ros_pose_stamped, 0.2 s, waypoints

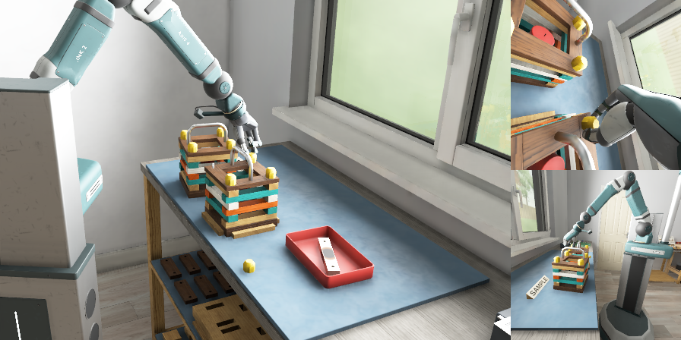R 372 -448 174, -25 -25 -94, 89 -44 -12, 11, tips 15 28 125, 16 64 126, 7 44 72. Base. Camera -1035 -507 714, 92 3 -38, 4 -100 3
pose: {position: {x: 0.3722, y: -0.4483, z: 0.1739}, orientation: {x: 0.832, y: 0.526, z: -0.175, w: 0.038}}
gripper: {position: 0.0109}
thumb: {thumb_x: 0.0150, thumb_y: 0.0278, thumb_z: 0.1248}
index: {index_x: 0.0159, index_y: 0.0638, index_z: 0.1255}
middle: {middle_x: 0.0067, middle_y: 0.0437, middle_z: 0.0719}
base: {forward: 0.0000, left: 0.0000, turn_left: 0.000}

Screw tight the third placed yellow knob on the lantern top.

pose: {position: {x: 0.3729, y: -0.4481, z: 0.1739}, orientation: {x: 0.831, y: 0.526, z: -0.174, w: 0.038}}
gripper: {position: 0.0000}
thumb: {thumb_x: 0.0180, thumb_y: 0.0566, thumb_z: 0.1147}
index: {index_x: 0.0193, index_y: 0.0411, index_z: 0.1168}
middle: {middle_x: 0.0067, middle_y: 0.0437, middle_z: 0.0689}
